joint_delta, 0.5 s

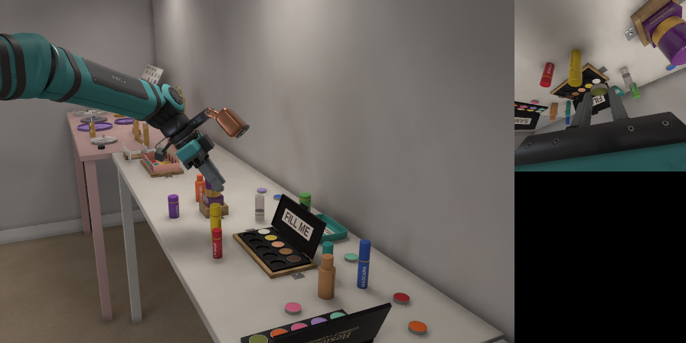R joints -26 6 102 -37 65 87, 734 188 132, 39 -42 -82, 73 68 0, 29. Camera 79 -654 492, 65 70 -30, 73 -68 0

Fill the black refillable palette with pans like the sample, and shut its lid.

R609433585530361305498
